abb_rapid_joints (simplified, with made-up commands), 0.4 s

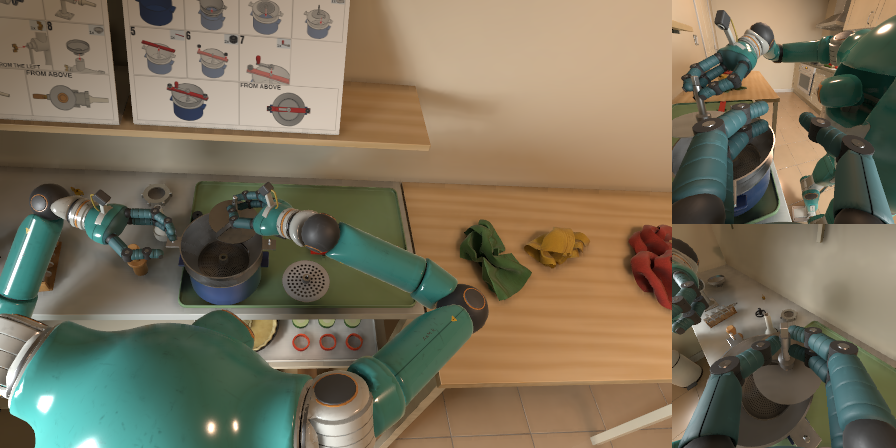R joints 73 57 -53 128 -121 39 -59, 439 44 235, 39 82 -41, 90 -43 -2, 6, tips 0 -11 146, 12 12 147, -12 12 146. L joints 20 36 16 124 -55 84 -133, 305 150 246, -11 -99 -7, -99 10 4, 34, tips 0 26 146, 12 -25 147, -12 -25 147. Torso joints 474. Base. Camera -162 -180 1033, 61 1 -79, 18 -98 13
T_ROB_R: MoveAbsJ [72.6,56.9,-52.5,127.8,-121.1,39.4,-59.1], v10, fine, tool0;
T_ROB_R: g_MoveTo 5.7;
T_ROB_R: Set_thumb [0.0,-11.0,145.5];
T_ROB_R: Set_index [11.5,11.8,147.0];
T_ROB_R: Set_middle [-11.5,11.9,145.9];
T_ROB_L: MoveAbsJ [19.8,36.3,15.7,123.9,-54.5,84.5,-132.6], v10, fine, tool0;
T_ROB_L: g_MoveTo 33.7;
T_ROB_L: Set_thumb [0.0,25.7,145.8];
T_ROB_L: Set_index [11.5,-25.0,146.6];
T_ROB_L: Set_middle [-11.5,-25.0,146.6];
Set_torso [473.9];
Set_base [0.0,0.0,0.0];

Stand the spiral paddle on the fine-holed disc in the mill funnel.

T_ROB_R: MoveAbsJ [65.7,53.0,-55.6,131.4,-130.0,38.5,-59.9], v200, fine, tool0;
T_ROB_R: g_MoveTo 0.0;
T_ROB_R: Set_thumb [0.0,-1.9,141.8];
T_ROB_R: Set_index [11.5,3.0,143.9];
T_ROB_R: Set_middle [-11.5,6.4,143.9];
T_ROB_L: g_MoveTo 33.3;
T_ROB_L: Set_index [11.5,-24.6,146.9];
T_ROB_L: Set_middle [-11.5,-24.6,146.9];
